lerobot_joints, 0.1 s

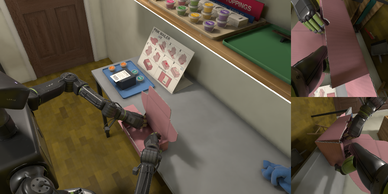R joints 50 44 -55 102 66 -45 -59, 564 -118 850, 68 2 -73, -1 100 1, 36, tips 15 28 123, 21 81 125, 4 78 125, -13 79 122, -27 78 109. L joints 71 35 -90 103 24 -49 8, 573 70 822, 63 26 -73, -39 92 0, 0, tips 12 -38 124, 21 -51 126, 4 -50 125, -13 -49 122, -29 -48 109. Torso joints 347. Base. Camera 188 -631 1775, 37 63 -68, 87 -50 0
{"right_j1.pos": 50.3, "right_j2.pos": 43.6, "right_j3.pos": -54.9, "right_j4.pos": 101.8, "right_j5.pos": 65.6, "right_j6.pos": -45.3, "right_j7.pos": -58.7, "right_grip.pos": 38, "right_thumb_x.pos": 15.4, "right_thumb_y.pos": 28.5, "right_thumb_z.pos": 123.0, "right_index_x.pos": 21.0, "right_index_y.pos": 81.4, "right_index_z.pos": 125.1, "right_middle_x.pos": 4.2, "right_middle_y.pos": 77.8, "right_middle_z.pos": 125.0, "right_ring_x.pos": -12.6, "right_ring_y.pos": 79.2, "right_ring_z.pos": 121.8, "right_little_x.pos": -27.3, "right_little_y.pos": 78.1, "right_little_z.pos": 109.2, "left_j1.pos": 70.9, "left_j2.pos": 34.6, "left_j3.pos": -89.8, "left_j4.pos": 102.5, "left_j5.pos": 24.2, "left_j6.pos": -49.4, "left_j7.pos": 8.2, "left_grip.pos": 0, "left_thumb_x.pos": 11.9, "left_thumb_y.pos": -38.4, "left_thumb_z.pos": 123.6, "left_index_x.pos": 20.6, "left_index_y.pos": -51.0, "left_index_z.pos": 125.5, "left_middle_x.pos": 3.8, "left_middle_y.pos": -50.3, "left_middle_z.pos": 124.7, "left_ring_x.pos": -12.9, "left_ring_y.pos": -48.9, "left_ring_z.pos": 122.1, "left_little_x.pos": -28.6, "left_little_y.pos": -48.0, "left_little_z.pos": 108.7, "t1.pos": 346.9, "forward.pos": 0.0, "left.pos": 0.0, "turn_left.pos": 0.0}

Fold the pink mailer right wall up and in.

{"right_j1.pos": 50.0, "right_j2.pos": 42.6, "right_j3.pos": -55.4, "right_j4.pos": 99.0, "right_j5.pos": 66.3, "right_j6.pos": -44.1, "right_j7.pos": -61.0, "right_grip.pos": 34, "right_thumb_x.pos": 15.4, "right_thumb_y.pos": 29.0, "right_thumb_z.pos": 122.9, "right_index_x.pos": 21.0, "right_index_y.pos": 77.4, "right_index_z.pos": 125.1, "right_middle_x.pos": 4.2, "right_middle_y.pos": 77.5, "right_middle_z.pos": 125.0, "right_ring_x.pos": -12.6, "right_ring_y.pos": 79.3, "right_ring_z.pos": 121.8, "right_little_x.pos": -27.3, "right_little_y.pos": 76.1, "right_little_z.pos": 109.2, "left_j1.pos": 70.4, "left_j2.pos": 34.5, "left_j3.pos": -90.3, "left_j4.pos": 101.9, "left_j5.pos": 24.4, "left_j6.pos": -48.9, "left_j7.pos": 8.1, "left_grip.pos": 0, "left_thumb_x.pos": 19.6, "left_thumb_y.pos": -65.6, "left_thumb_z.pos": 111.5, "left_index_x.pos": 19.6, "left_index_y.pos": -36.0, "left_index_z.pos": 118.6, "left_middle_x.pos": 4.4, "left_middle_y.pos": -43.6, "left_middle_z.pos": 121.3, "left_ring_x.pos": -12.2, "left_ring_y.pos": -45.9, "left_ring_z.pos": 120.8, "left_little_x.pos": -27.7, "left_little_y.pos": -46.7, "left_little_z.pos": 108.1, "t1.pos": 346.6, "forward.pos": 0.0, "left.pos": 0.0, "turn_left.pos": 0.0}
